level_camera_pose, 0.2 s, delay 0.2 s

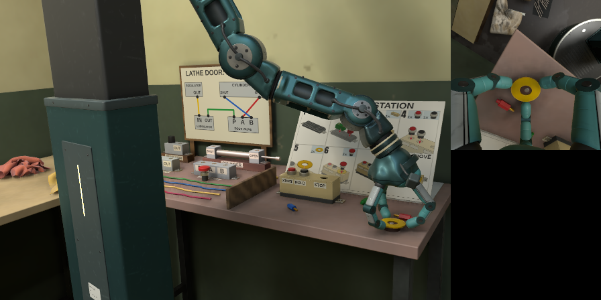R 326 357 838, 0 100 0, -87 1 50, 51, tips 0 -34 139, 29 17 139, -29 17 139. Base. Camera 366, -1 21 98, 100 6 0
R582589460500600500413501550051t500500500i500500500m500500500 B500500500

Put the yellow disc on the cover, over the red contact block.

R582589460500600500413500550041t500502499i494497497m506497497
